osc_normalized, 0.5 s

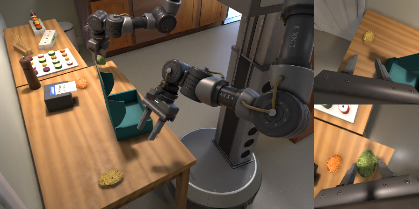R 495 -411 74, 12 -14 -98, -75 -66 0, 59. L 463 201 127, 57 16 -80, 28 -96 0, 50. Base. Camera 625 727 707, -27 -71 -65, -93 37 -2

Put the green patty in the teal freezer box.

[-0.105, 0.279, 0.048, -0.036, -0.074, 0.207, 0.00, 0.000, 0.000, 0.000, 0.000, 0.000, 0.000, 0.09, 0.000, 0.000, 0.000]
